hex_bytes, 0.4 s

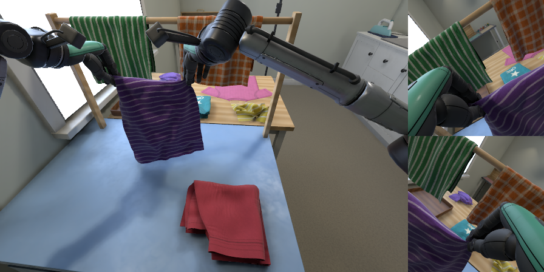R -43 193 463, -22 92 33, -19 -37 91, 0, tips 15 43 125, 22 52 126, 5 50 126, -13 47 122, -27 49 109. L -237 192 458, 20 92 35, -13 38 -92, 0, tips 16 -42 125, 21 -53 126, 4 -48 125, -13 -47 121, -28 -49 109. Base. Head 6 32. Camera 1282, -1 64 76, 100 1 0

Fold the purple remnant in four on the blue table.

A908637DA7CC82479BFFF8008008008008008008008008008008008008008008005D08BC6AC8457C076AFFF800800800800800800800800800800800800800800800800800800800800
